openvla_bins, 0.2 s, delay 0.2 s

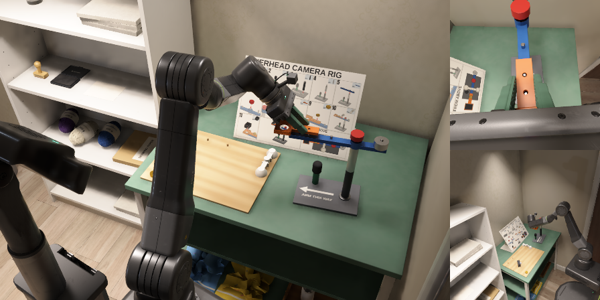R 227 -69 1363, 70 64 31, -28 65 -71, 25. Camera 1143, -3 -74 -67

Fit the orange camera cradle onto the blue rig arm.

128 130 130 128 128 128 1
